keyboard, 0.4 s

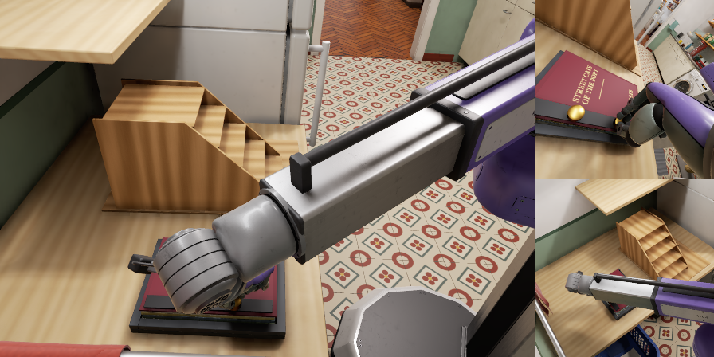R -31 508 350, -1 100 0, 38 0 93, 5, tips 15 37 120, 22 55 121, 6 60 122, -8 29 65, -17 31 57. Base. Camera 576, 3 62 79, 100 -4 0

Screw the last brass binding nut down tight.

> a1 r4 w1 q1 z24 thumb -2 -26 7 index 2 16 3 middle 1 17 4 ring 1 1 9 little 0 2 13
